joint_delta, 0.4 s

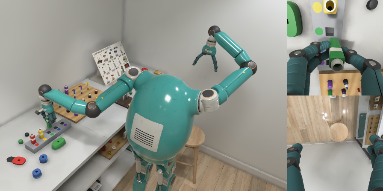R joints 116 51 -52 99 119 -115 -6, 361 -89 1233, 0 0 -100, 0 100 0, 126, tips 0 -75 146, 12 74 147, -12 74 147. L joints -60 13 88 81 -110 96 -8, -374 599 893, 2 8 -100, -2 100 8, 16, tips 0 17 145, 12 -17 147, -12 -16 147. Torso joints 474. Base. Camera -1104 -435 1896, 74 39 -55, 52 -85 9

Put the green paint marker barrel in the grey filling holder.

R498500499500499501499500 L502490492471492477466485t500489496i500509497m500509496 B500500500
